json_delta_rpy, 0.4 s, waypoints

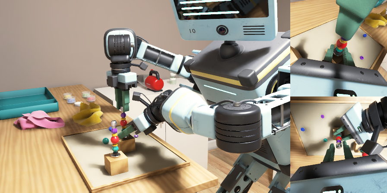R 501 -107 167, 0 0 -100, -24 97 0, 27. L 500 -105 71, 53 -62 -58, -76 -64 0, 29. Base. Camera 835 784 445, -41 -88 -25, -90 43 -3

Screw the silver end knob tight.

{"right": {"position": {"x": 0.1, "y": 1.0, "z": -0.4}, "rotation": {"roll": 0.0, "pitch": 0.0, "yaw": 49.9}}, "left": {"position": {"x": 0.0, "y": -0.1, "z": 0.0}, "rotation": {"roll": -0.1, "pitch": 0.0, "yaw": 0.0}, "grip": 0.18}, "base": {"forward": -0.2, "left": -0.2, "turn_left": 0.0}}
